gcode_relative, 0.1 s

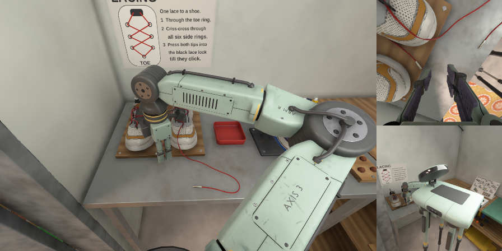R 606 -47 86, 0 0 -100, -98 -20 0, 36. Base. Head -17 41. Camera 236 -25 517, 72 -22 -66, -29 -96 0

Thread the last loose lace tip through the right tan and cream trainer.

G91 G1 X-7.7 Y-3.4 Z1.0 A0.0 B0.0 C-9.7 S35.5
